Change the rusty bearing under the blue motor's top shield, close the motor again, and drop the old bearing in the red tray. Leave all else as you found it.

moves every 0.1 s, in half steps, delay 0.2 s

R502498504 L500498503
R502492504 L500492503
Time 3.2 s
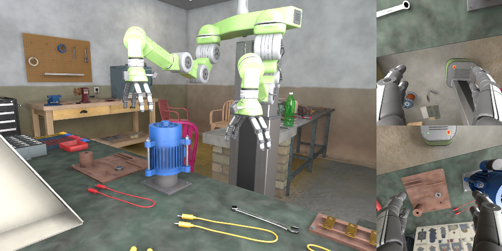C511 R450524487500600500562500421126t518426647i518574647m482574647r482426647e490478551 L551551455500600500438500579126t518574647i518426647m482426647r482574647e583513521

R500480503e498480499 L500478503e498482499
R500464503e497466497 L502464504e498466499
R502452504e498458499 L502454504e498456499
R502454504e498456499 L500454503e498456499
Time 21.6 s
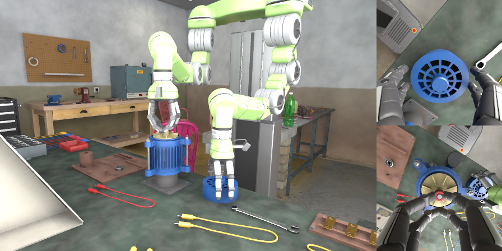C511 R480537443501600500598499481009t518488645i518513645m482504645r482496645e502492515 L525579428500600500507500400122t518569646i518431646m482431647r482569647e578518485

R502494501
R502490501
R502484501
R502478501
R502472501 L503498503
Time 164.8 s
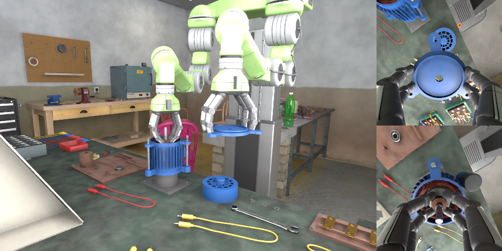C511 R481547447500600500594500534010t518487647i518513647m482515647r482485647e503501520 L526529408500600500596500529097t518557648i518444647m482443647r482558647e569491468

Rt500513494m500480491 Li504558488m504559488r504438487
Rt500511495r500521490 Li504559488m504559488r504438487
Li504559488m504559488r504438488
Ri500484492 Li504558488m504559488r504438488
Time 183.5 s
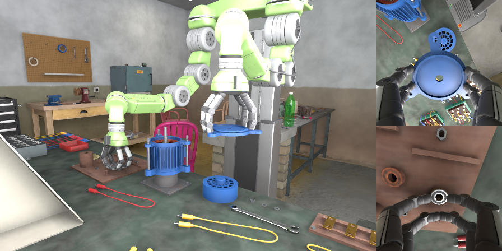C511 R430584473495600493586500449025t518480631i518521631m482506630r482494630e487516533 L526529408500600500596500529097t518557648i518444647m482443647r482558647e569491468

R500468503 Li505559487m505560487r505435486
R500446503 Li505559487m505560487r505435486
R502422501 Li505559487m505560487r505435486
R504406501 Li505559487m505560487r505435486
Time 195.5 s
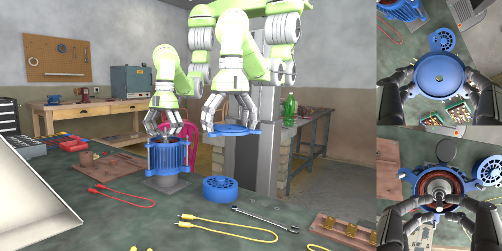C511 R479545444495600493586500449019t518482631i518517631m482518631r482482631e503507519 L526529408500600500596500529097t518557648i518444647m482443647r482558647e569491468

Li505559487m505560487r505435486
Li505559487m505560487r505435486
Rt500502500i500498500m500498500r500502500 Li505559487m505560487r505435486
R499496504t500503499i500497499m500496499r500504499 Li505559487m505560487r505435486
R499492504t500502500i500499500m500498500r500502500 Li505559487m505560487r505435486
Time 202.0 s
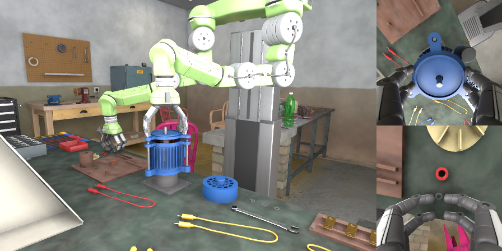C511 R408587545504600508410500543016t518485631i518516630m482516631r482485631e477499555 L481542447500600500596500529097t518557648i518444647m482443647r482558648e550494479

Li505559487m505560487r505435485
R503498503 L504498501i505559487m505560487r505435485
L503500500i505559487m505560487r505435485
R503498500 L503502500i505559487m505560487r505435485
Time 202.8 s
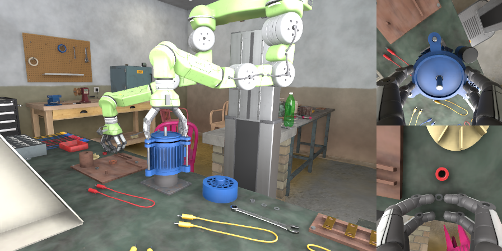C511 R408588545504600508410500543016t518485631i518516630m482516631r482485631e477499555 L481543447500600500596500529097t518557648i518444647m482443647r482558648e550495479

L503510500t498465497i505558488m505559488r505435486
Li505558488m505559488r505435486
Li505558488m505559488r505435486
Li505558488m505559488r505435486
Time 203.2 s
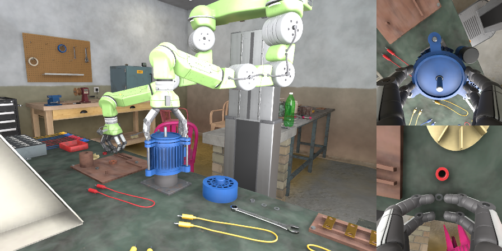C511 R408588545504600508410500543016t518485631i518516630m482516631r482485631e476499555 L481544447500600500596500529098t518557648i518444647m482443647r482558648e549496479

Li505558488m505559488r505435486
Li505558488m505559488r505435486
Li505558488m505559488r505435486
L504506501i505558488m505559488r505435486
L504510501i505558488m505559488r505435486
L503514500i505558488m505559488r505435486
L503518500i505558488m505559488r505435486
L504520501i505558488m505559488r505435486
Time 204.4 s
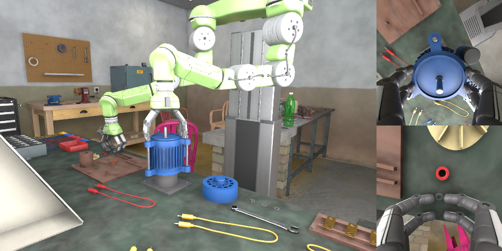C511 R408587545503600508410500543016t518485631i518516630m482516631r482485631e476499555 L481545447500600500596500529098t518558647i518444647m482444647r482558647e549496479

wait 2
L506520500t500476501i500539497m500539497r500459498
L506514500t500494501i500509501m500509501r500490501
L506508500t500501500i500499500m500499500r500501500
L506502500t500501500i500499500m500499500
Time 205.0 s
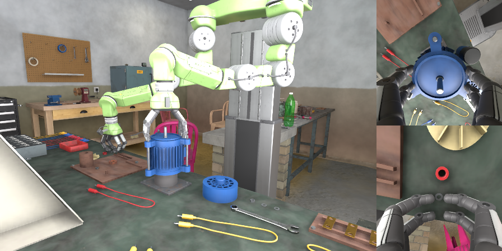C511 R408588545504600508410500543016t518485631i518516630m482516631r482485631e476499555 L481545447500600500596500529098t519558648i518444647m482444647r482559647e549496479

L504500501t500501500i500498501m500498501r500501501
L504498501t500502500i500498501m500498501r500501501
Rt500499500 Lt499507499i500493500m500493500r500506500
Lt499511499i500489499m500489499r500511499
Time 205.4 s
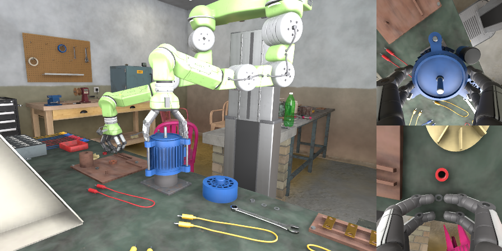C511 R407588545504600508410500543015t518485631i518516630m482516631r482485631e477499555 L481545447500600500596500529104t520561647i518441647m482441647r482562647e550496479

Lt499508499i500491499m500491499
Lr500505499
Lr500499500
Rt500502500i500498500m500498500r500502500
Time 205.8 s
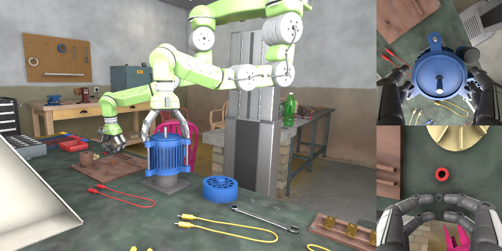C511 R407588545504600508410500543016t518484631i518516630m482516631r482485631e477499555 L481545447500600500596500529124t518571646i518431647m482430647r482572646e550496479

Rt500505500i500495500m500495500r500505500 L504496501i500499500
Rm500495500 L504490501
Rt500504500i500495500m500495500r500505500e500506500 L503480500
Rt500504500i500495500m500495500r500505500 L503466500
Rt500499500i500500499m500495500r500505500 L504444498
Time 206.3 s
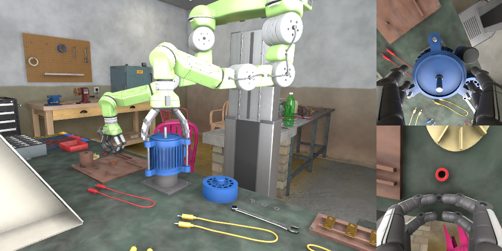C511 R407588545504600508410500543009t518488631i518512631m482511631r482489631e477499555 L481544447500600500596500529125t518571646i518429647m482430647r482570647e550495479

Ri500500499m500495500r500505500 L510428495500498500500
Rt500502499i500496498m500498499r500502499 L536442473500492500500
Rt500505498i500493497m500496497r500504497 L566468449498488499500
Rm500496496 L582488433498486499500
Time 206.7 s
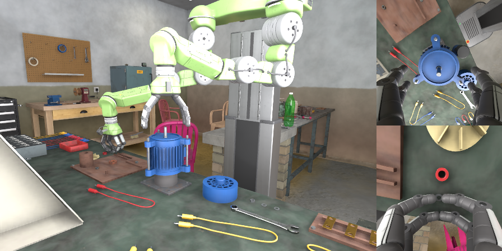C511 R407588545504600508410500543009t518488631i518512631m482507631r482493631e477499555 L482531446500600500595500530125t518571646i518429647m482430647r482570647e549489479

Ri500492497r500504497 L586496429498486499500
Re498498499 L584500430498486499500e536512483
Ri500492496 L583500432497486497500e533512484
Re498498499 L583500432497486497500e530510484
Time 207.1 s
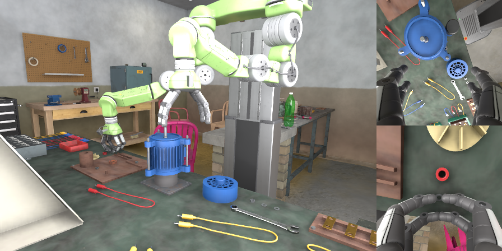C511 R408587545504600508410500543008t518488631i518512631m482506629r482494630e477499555 L499529431500600499592500540125t518571646i518429647m482430647r482570647e558488476

Re498498499 L583498432497486497500e527508481
L578500438497488497500
L570502444497488497500
L551504460498490499500
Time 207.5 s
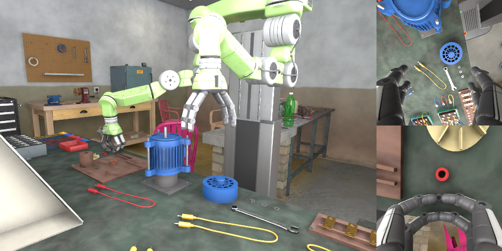C511 R408587545503600508410500543008t518488631i518512631m482506629r482494630e477499555 L517529416501600497587500549125t518571646i518429647m482430647r482570647e565490472

L532502475
R502500501 L516500490498498499500
L507500498
hold
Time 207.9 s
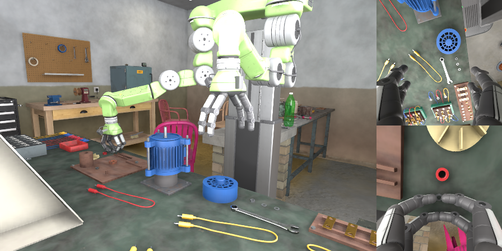C511 R408587545504600508410500543008t518488631i518512631m482506629r482494630e477499555 L526530408502600497584500554125t518571646i518429647m482430647r482570647e569491469

hold
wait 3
L499498502
hold
L502500501
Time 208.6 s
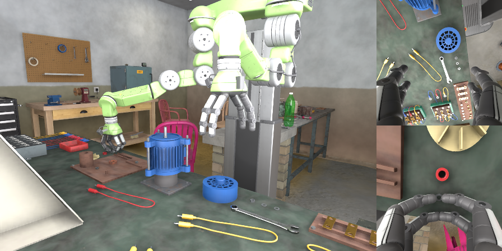C511 R408587545504600508410500543008t518488631i518512631m482506629r482494630e477499555 L527530408503600496584500554125t518571646i518429647m482430647r482570647e569491469

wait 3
Lm500499500r500501500
Lt500501501i500499500m500498500r500502500
Lt500502501i500497500m500497500r500503500
Lt500503500m500497500r500503500
Li500498500
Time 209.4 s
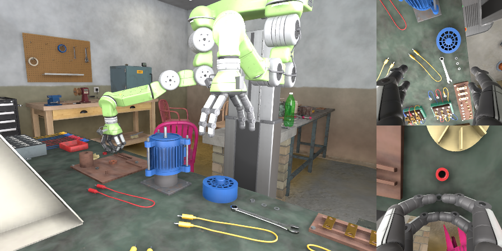C511 R408587545504600508410500543008t518488631i518512631m482506629r482494630e477499555 L526530408503600496584500554126t518572647i518429647m482429647r482572647e569491469

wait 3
R502498501m500497498r500503498 L508498499t500497500i500502500m500502500r500497500
R502496501500504500500 L520500499500498500500t500491500i500508500m500508500r500492500
R502488501500522500500 L539502494500496500500t500487500i500512500m500512500r500488500
R502478501500538500500 L559504490500492500500t500489500i500511500m500511500r500489500
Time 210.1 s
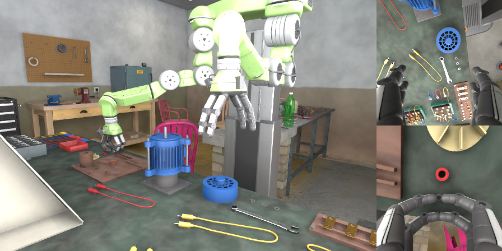C511 R408587545504600508410500543008t518488631i518512631m482506629r482494629e477499555 L527530408503600496584500554126t518573647i518426647m482427647r482574647e569491469

R503458500500536500500 L574512491498490499500t500492500i500511500m500511500r500489500
R503436500500524500500 L581520489498490499500t500495500i500511500m500511500r500489500
R503418500500516500500 L584530488498490499500t500496500i500511500m500511500r500489500
R505410497500514500500 L580540490498488499500t500495500i500511500m500511500r500489500
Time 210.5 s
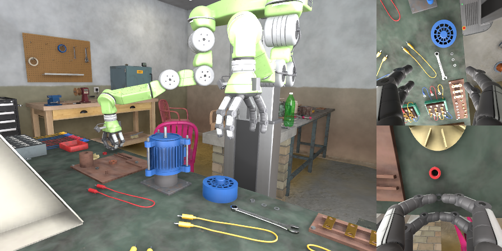C511 R407583545505600507421500561008t518488632i518512631m482506629r482494629e477497555 L538531406503600496581500559104t518559647i518440647m482440647r482560647e574493471

R513406488501514498500 L570552492498486499500t500493500i500511497m500511497r500489497
R521402479501512498500 L561562494497488497500t500492500i500511493m500511493r500489493
R533408465501510498500 L551572496497488497500t500492500i500512488m500512488r500488488
R544418453500508497500 L541578501498488499500t500492497i500512486m500512486r500488486e512556513
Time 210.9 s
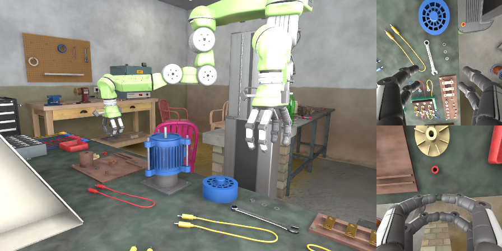C511 R409564544505600506429500570008t518488632i518512631m482506629r482494629e480490555 L555540404504600496575500566084t518553647i518453646m482453646r482547646e581499475

R553430442498506499500 L531582503498488499500t500491494i500511490m500511490r500489490
R559442435 L523584504497490497500t500491491i500511495m500510495r500490495
R565452429 L515586505498492499500t500490488i500510499m500510499r500490499
R566462427 L507584504498492499500t500489489i500512499m500512499r500488499
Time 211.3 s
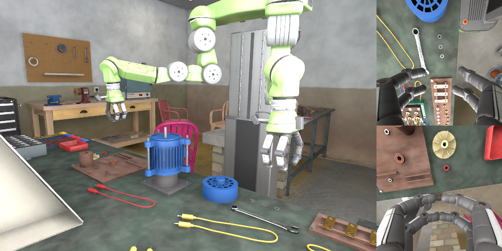C511 R417546534505600506433499575008t518488632i518512631m482506629r482494629e487490554 L564557403505600495569500572057t518542644i518469632m482469632r482531632e584510478

R567480426 L505580504t500491493i500505500m500505500r500495500
R568494424500498497500 L502570504t500493497i500505500m500505500r500495500
R570502423500494497500 L500544503t500493499i500504500m500504500r500496500
R570502423500494497500 L499522502t500492500
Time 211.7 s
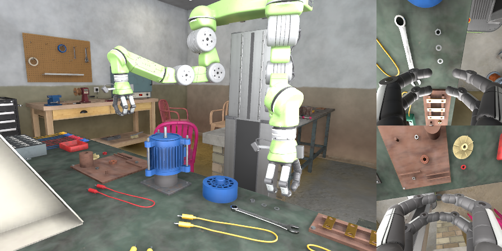C511 R431538518505600506434499575008t518488632i518512631m482506629r482494629e493493551 L566575404507600495565499576032t518529631i518481631m482481631r482519631e585517480

R571500424498494499500 Li500502500
R571498424498492499500 Lt500495500
R571498424498490499500 Lt500496500
R570494423498488499500 L502500501t500499499i500503499m500503499r500497499
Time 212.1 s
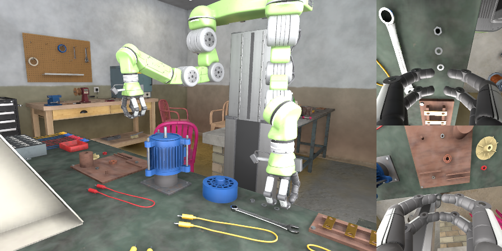C511 R446538501506600506431499572008t518488632i518512631m482506629r482494629e498494547 L565582404507600495565500576020t518521631i518484631m482484631r482516631e585519481

R570490423498488499500 L502500501t500498498i500506497m500505497r500495497
R570486423498488499500 Lt500498500i500499500m500499500r500501500
R568482424498486499500 Li500498501m500498501r500502501
R565486429498480499500
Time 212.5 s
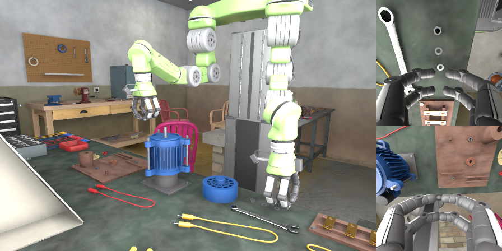C511 R461537484506600507425500566008t518488632i518512631m482506629r482494629e501494541 L566582404507600494565500576015t518518630i518486630m482486630r482514630e585519481

R544510453498452499500
R520536480498428499500
R505534497497446500500
R500518503
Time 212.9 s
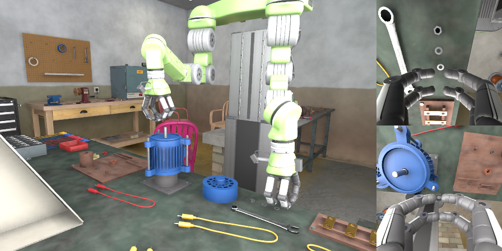C511 R474536469504600508413499549008t518488632i518512631m482506629r482494629e502492532 L566582404507600494565500576015t518516631i518485631m482485630r482515630e585519481

R499506504
R500502503500500500500
hold
hold
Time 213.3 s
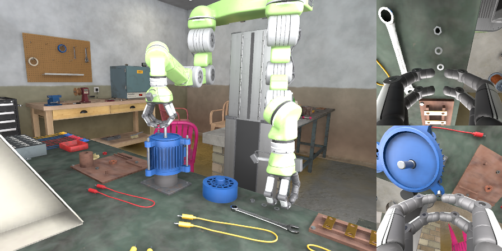C511 R474541468502600508404500527008t518488632i518512631m482506629r482494629e503495533 L566582404507600494565500576015t518516631i518485631m482485631r482515631e585519481

R500498503
hold
hold
hold
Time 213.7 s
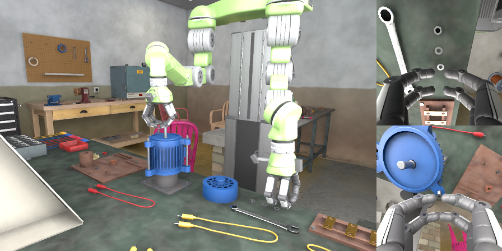C511 R474541468502600509404500527008t518488632i518512631m482506629r482494629e503495532 L566582404507600495565500576015t518516631i518485631m482485631r482515631e585519481

hold
R499500504 L500498503
hold
R499500504
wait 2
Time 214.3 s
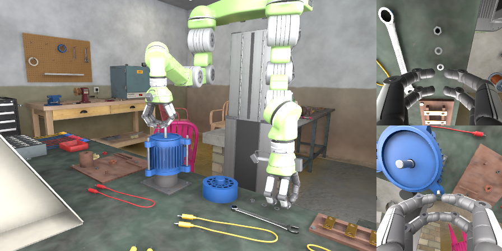C511 R474541469502600509404500527008t518488632i518512631m482506629r482494629e503495533 L566582404507600494565500576015t518516631i518485631m482485631r482515631e585519481

hold
R500502503 L500500503
R500506503 L500504503
R500506503 L502510504
R502504501 L502516504
L502518504
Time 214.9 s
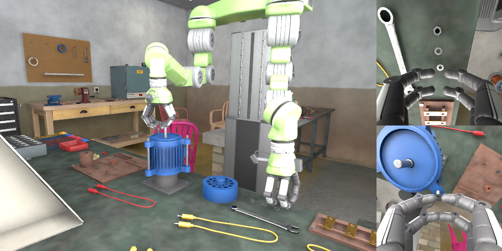C511 R474542469502600509404500527008t518488632i518512631m482506629r482494629e503495533 L566583404507600495565500576015t518516631i518485631m482485631r482515631e585519481

R500502503 L502516501
L502512501
R500504503 L500506503
L500502503
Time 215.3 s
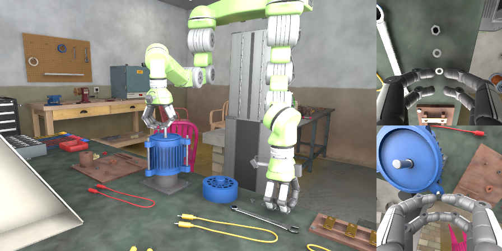C511 R474543469502600508404500527008t518488631i518512631m482506629r482494629e503496533 L566587404507600495565500576015t518516631i518485631m482485631r482515631e585520481

hold
hold
R500498503 Lt500495500i500505500m500505500r500495500
R500494503
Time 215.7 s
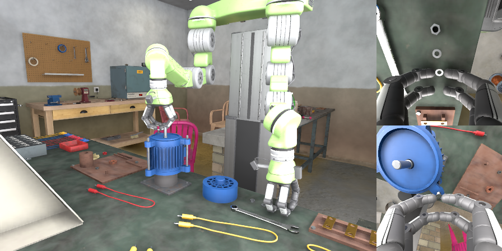C511 R474543468502600508404500527008t518488631i518512631m482506629r482494629e503496533 L566588404507600495565500576015t518516631i518485631m482485631r482515631e585520481

Lt500495500i500505500m500505500r500495500
R502498504 Lt500499500i500502500m500505500r500495500
R500502503 Lt500501500i500500499m500505500r500495500
Lm500505500r500495500
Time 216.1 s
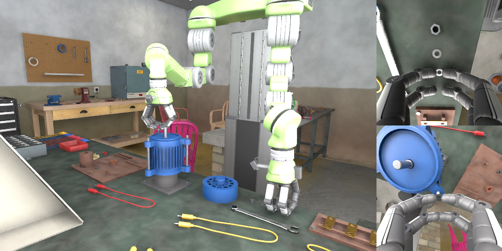C511 R474542469502600509404500527008t518488632i518512631m482506629r482494629e503496533 L566588404507600495565500576008t518512631i518487631m482489631r482511631e585520481

R502502501 Lt500500499i500502499m500501499r500499499
Lt500497499i500505498m500503498r500497498
R500502503 Lt500496499i500507498m500504497r500496497
Lt500496498
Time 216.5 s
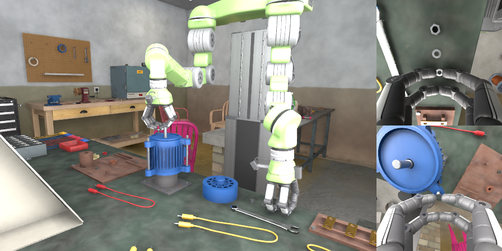C511 R474543468502600508404500527008t519488632i518512631m482506629r482494629e503496533 L566588404507600495565500576008t518512630i518488630m482493631r482507631e585520481

hold
Li500506497
hold
hold
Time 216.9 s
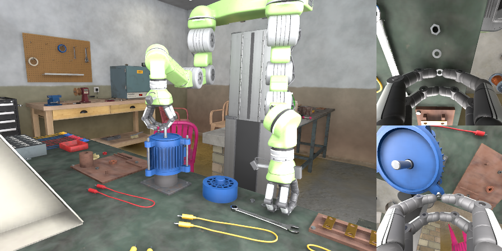C511 R474543468502600509404500527008t519488632i518512631m482506629r482494629e503496533 L566588404507600495565500576008t518512631i518488631m482494630r482506630e585520481

R500504503
R500506503
R500510503
R502512504e500500503
R500508503e500494503
Re499492502 Le498504499
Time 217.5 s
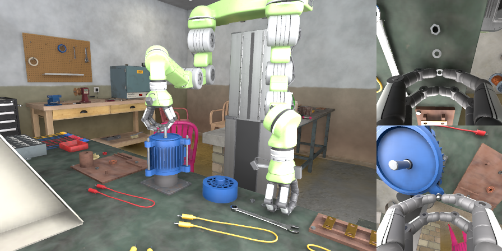C511 R474545468502600509404500527008t519488632i518512631m482506629r482494629e503497533 L566588404507600495565500576008t518512631i518488631m482494630r482506630e585520481

hold
hold
hold
Rt500503498i500494497m500497499r500503499
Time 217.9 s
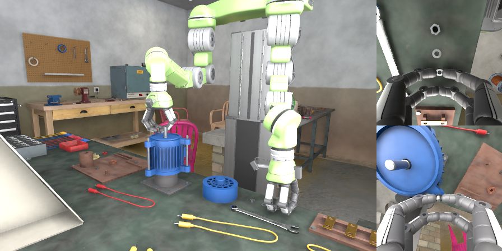C511 R474546468502600508404500527008t518488631i518512631m482506629r482494629e503496533 L566588404507600495565500576008t518512631i518488631m482494630r482506630e585520481

Rt500501499i500498499m500499499r500501499
Rt500499500i500501500m500501500r500499500
Ri500502500
Rt500498500i500503500m500502500r500498500
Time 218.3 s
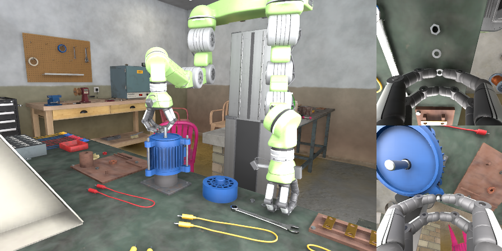C511 R474546468502600508404500527008t518488631i518512631m482507629r482494630e503496533 L566588404507600495565500576008t518512631i518488631m482494630r482506630e585520481

Rt500496501i500504501m500503500r500497500
R500500503t500494500i500506500m500507500r500493500
hold
Rt500496500m500505501r500494501
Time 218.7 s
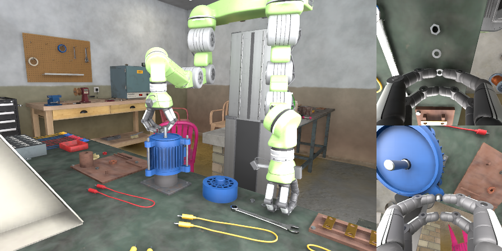C511 R474546468502600508404500527012t518486631i518514631m482509630r482491630e503496533 L566588404507600495565500576008t518512631i518488631m482494630r482506630e585520481

Rt500499500i500499500m500502501r500498501
R500496503i500497500 L499498502
R500490503500502500500 L499494502
R500478503500508500500t500502500 L502486501
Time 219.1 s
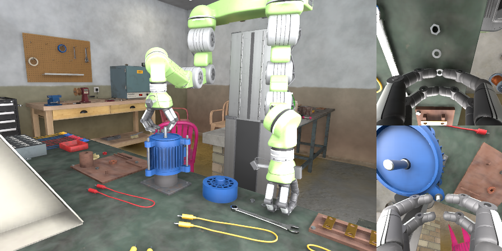C511 R474546469502600509404500527020t518482630i518518631m482515630r482485630e503496533 L566588404507600495565500576008t518512631i518488631m482494630r482506630e585520481

R500464503500514500500t500503500 L502474501
R499442504500514500500 L500452503
R490434515500512500500r500499500 L500432503
R462452541500514500500 L500416503500504500500
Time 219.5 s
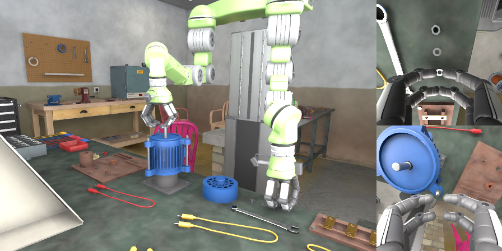C511 R474540469503600509406500533015t518484630i518515631m482515630r482486630e503493533 L566584404507600494565500576008t518512631i518488631m482494630r482506630e585520481

R441480565500518500500 L495406503500510500500
R430500574500520500500 L483400507500518500500
R430516574500520500500 L472398508501524498500
R435536571501522498500 L458404511501526498500
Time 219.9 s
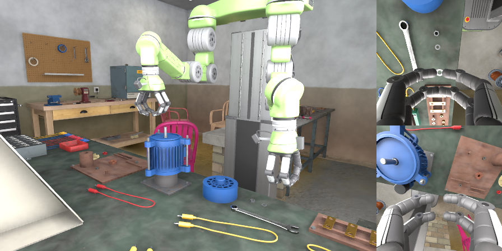C511 R465532478503600507410500544015t518485631i518515631m482515630r482485631e501489537 L565565404506600493569501572008t518512631i518488631m482494630r482506630e585515481

R446554565503522500500 L443414517503528500500
R460572555502522501500 L429424518502528501500
R472582544500522503500e503550524 L419436520502528501500
R483592535499520502500e509540521 L411448523500528500500
